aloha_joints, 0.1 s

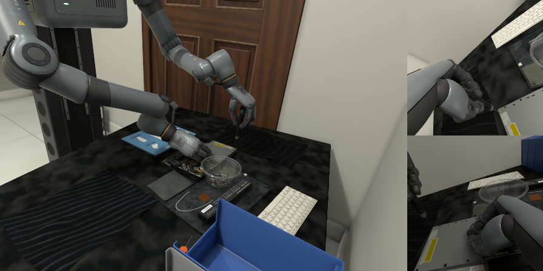R joints 36 12 -81 74 150 44 -26, 473 162 533, 25 74 -63, 95 -32 1, 0, tips 17 38 122, 24 50 125, 6 44 71, -13 40 63. L joints 2 35 -28 105 3 -66 46, 531 273 627, -4 7 -100, -98 -17 3, 8, tips 17 -34 123, 24 -57 124, 6 -59 124, -14 -43 56. Torso joints 526. Base. Camera 882 -468 960, -50 74 -44, 81 59 7
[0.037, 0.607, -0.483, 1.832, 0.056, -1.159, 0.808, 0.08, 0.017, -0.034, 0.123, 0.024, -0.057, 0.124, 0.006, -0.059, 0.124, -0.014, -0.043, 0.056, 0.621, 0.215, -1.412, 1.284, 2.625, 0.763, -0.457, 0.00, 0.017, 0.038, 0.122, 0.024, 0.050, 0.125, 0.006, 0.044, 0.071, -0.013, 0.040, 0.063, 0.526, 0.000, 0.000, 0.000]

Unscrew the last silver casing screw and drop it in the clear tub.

[0.049, 0.827, -0.496, 1.865, 0.483, -0.892, 0.365, 0.00, 0.022, -0.069, 0.106, 0.023, -0.039, 0.116, 0.006, -0.039, 0.112, -0.013, -0.042, 0.057, 0.619, 0.211, -1.413, 1.275, 2.622, 0.761, -0.456, 0.00, 0.016, 0.039, 0.122, 0.024, 0.052, 0.125, 0.006, 0.044, 0.072, -0.013, 0.040, 0.063, 0.526, 0.000, 0.000, 0.000]
